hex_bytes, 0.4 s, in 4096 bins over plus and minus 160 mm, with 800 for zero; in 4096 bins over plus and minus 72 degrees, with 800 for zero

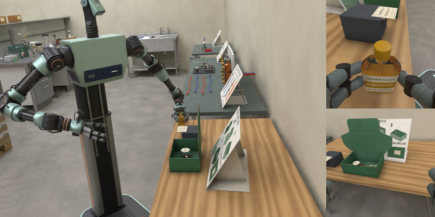R -323 536 1306, 94 33 13, 14 1 -99, 126, tips 0 -75 146, 12 74 147, -12 74 147. L 69 761 1963, 2 47 -88, -100 1 -2, 42, tips 0 30 145, 12 -29 146, -12 -30 147. Base. Camera 1599, -2 32 95, 100 7 0

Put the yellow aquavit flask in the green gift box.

800800800800800800000800800800800800800800800800B367EA95C8998DFAC7C87800800800800800800800800800800800800
